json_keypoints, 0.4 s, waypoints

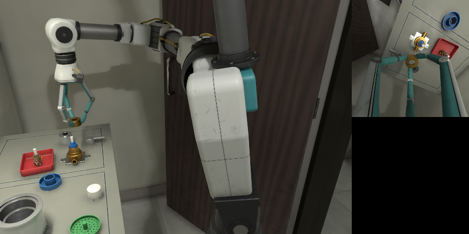R 524 -301 117, 1 0 -100, 94 33 1, 32, tips 0 -17 198, 21 12 199, -22 13 199. Base. Camera 88 512 548, 10 -89 -44, -99 -12 0
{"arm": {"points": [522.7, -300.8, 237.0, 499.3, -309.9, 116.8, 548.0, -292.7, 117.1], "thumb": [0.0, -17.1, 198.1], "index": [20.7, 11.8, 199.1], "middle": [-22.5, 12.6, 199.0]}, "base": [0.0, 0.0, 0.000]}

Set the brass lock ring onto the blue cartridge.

{"arm": {"points": [516.8, -245.1, 225.0, 500.5, -254.0, 105.0, 533.9, -237.3, 105.0], "thumb": [0.0, -3.3, 194.1], "index": [-0.2, 0.8, 191.3], "middle": [-1.2, 1.1, 192.1]}, "base": [0.0, -0.2, 0.000]}
